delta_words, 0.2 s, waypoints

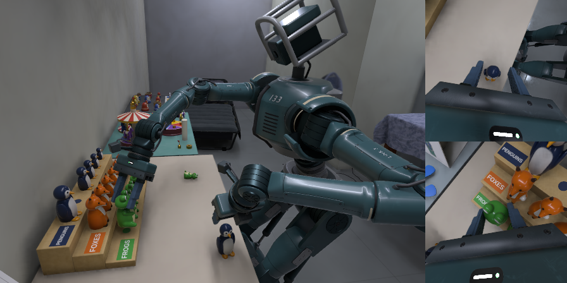R -235 436 614, -27 82 -51, -88 1 48, 48. L 50 446 570, -20 82 54, 93 0 36, 55. Base. Camera 558, 1 38 93, 100 -3 0

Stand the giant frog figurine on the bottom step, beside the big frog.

R down 2 tipaway 0 close 10 L right 0 B500500500
